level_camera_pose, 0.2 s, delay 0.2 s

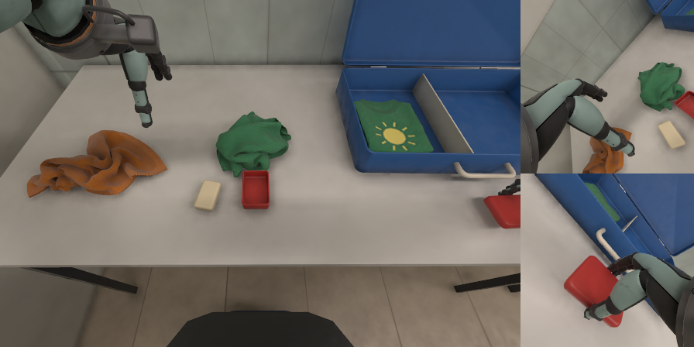R 543 443 199, 0 100 0, -3 0 100, 68, tips 13 1 105, 18 81 106, 3 81 105. L -146 205 268, 0 100 0, 0 0 -100, 81, tips 13 10 103, 18 -89 104, 3 -90 105. Base. Head 0 44. Camera 496, 0 83 55, 100 0 0
R636611300500600500497500600068t500500500i500500500m500500500 L463551317500600500500500400081t500500500i500500500m500500500 B500500500 E500500

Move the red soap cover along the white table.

R645613300501600500499500600053t500509501i500494501m500496500
